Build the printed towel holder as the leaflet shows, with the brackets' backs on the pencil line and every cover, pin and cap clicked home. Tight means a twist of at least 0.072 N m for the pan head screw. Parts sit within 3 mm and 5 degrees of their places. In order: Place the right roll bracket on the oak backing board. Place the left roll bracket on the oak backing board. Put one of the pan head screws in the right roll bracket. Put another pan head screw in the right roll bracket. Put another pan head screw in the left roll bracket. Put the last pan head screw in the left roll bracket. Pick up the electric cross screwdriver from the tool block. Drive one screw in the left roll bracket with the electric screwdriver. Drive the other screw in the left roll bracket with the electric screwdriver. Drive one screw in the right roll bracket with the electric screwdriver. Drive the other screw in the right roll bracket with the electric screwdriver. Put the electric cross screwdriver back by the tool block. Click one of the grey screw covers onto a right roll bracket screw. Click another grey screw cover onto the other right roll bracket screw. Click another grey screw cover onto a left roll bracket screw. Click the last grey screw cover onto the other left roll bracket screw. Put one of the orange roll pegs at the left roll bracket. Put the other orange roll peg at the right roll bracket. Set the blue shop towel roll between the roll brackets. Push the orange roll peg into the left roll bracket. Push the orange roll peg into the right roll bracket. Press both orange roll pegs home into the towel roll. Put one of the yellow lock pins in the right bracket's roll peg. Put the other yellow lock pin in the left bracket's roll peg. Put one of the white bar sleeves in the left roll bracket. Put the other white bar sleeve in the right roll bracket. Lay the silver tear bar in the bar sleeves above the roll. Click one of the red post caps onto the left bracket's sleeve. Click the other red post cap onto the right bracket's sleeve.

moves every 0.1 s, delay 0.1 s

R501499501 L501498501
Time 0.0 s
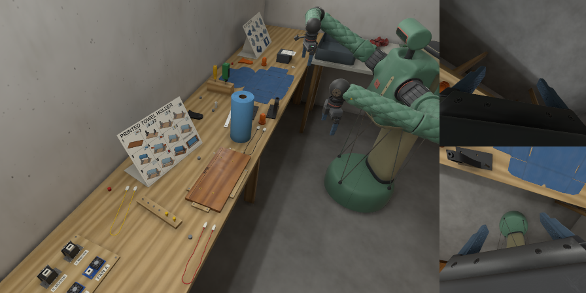C542 R640698676500600500495500600110e682664793 L636718531500600500505500400110e743682466

R501498501 L501497501
R501495501e496498497 L501494501e494495502
R502490501e496494497 L501490501e494491502
R502486501e496489497 L501485501e494486502
R502483501e496486497 L502482502e495483502
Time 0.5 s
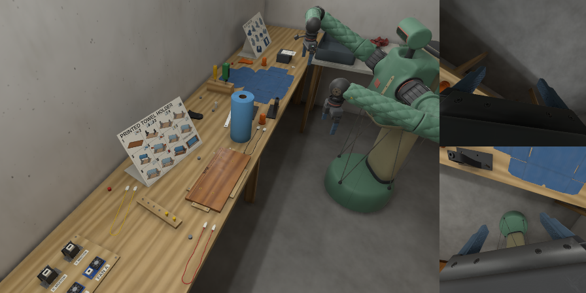C542 R640696676500600500495500600110e682661793 L636715531500600500505500400110e743679466

R501479501e496483497 L502479502e494479502
R501476501e496481497 L501476501e494477502
R501472502e497478496 L501472501e494475503
R501472502e497479496 L501471501e494476503
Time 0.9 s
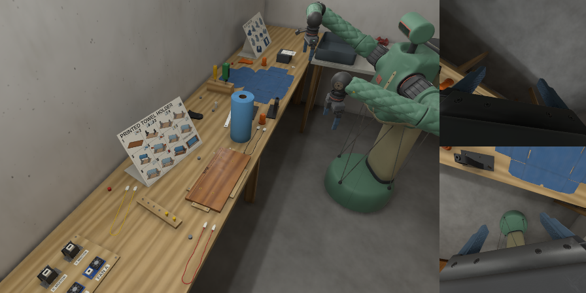C542 R640687676500600500495500600110e682652793 L636707531500600500505500400110e743670466

R501476501e496481496 L501474501e494478503
R501480501e495483497 L501479501e494480502
R501478501e496481497 L501478501e494478502
R501478501e496481497 L501478501e494478502
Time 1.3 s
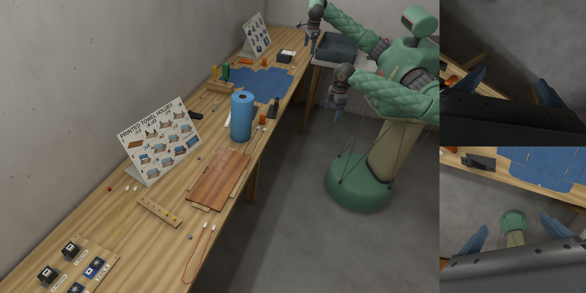C542 R640677676500600500495500600110e682643793 L636697531500600500505500400110e743661466

R502477501e496481497 L501476502e494477502
R502477502e496481497 L502476502e494477502
R501477502e496480497 L502476502e494477502
R501476501e496480496 L501476501e494477502
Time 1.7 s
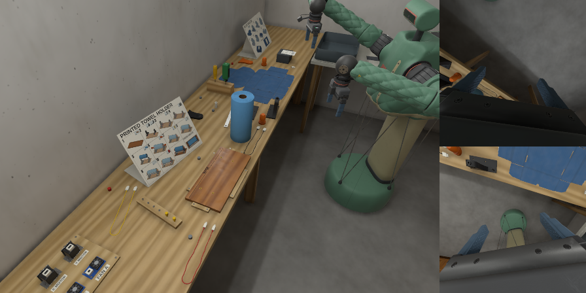C542 R640668676500600500495500600110e682634793 L636688531500600500505500400110e743652466

R501477501e496481496 L501477501e494477503
R502480501e496484497 L501480501e494479502
R501479501e496483497 L501478501e493479502
R501478501e496482497 L501478501e493479502
